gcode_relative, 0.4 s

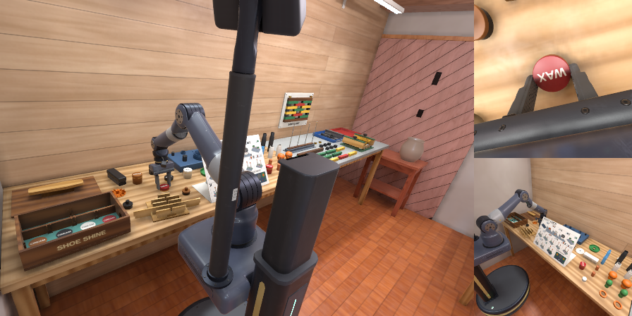R 606 33 20, -20 -1 -98, -5 100 0, 49. Base. Camera -440 472 688, 69 -61 -39, -61 -78 12

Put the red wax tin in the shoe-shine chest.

G91 G1 X-0.1 Y-0.6 Z27.5 A0.0 B0.0 C0.0 S43.2
